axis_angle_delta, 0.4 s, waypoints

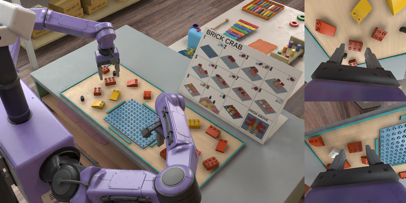R 429 -222 56, 0 0 -100, -3 100 0, 62. L 510 246 57, 0 0 -100, -91 41 0, 62. Base. Camera -112 -772 1004, 47 55 -68, 76 -65 0

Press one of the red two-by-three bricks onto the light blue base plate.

right position: 0.1 0.0 -2.8
left position: 0.0 0.0 0.0; rotation: -0.02 -0.29 -0.96 0.1
